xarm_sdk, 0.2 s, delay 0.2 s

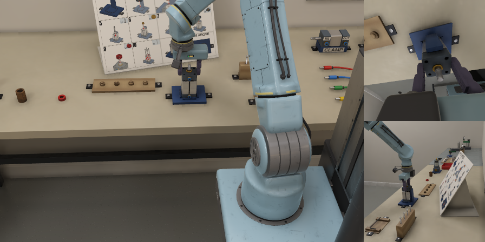R 260 -453 102, 0 0 -100, -100 1 0, 46. Camera 323 706 901, -4 -75 -66, -100 5 1
arm.set_servo_cartesian([260.3, -452.7, 101.7, -179.8, -0.1, -90.4])
arm.set_gripper_position(548)

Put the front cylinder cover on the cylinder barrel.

arm.set_servo_cartesian([260.3, -452.7, 94.9, -179.8, -0.1, -90.4])
arm.set_gripper_position(432)
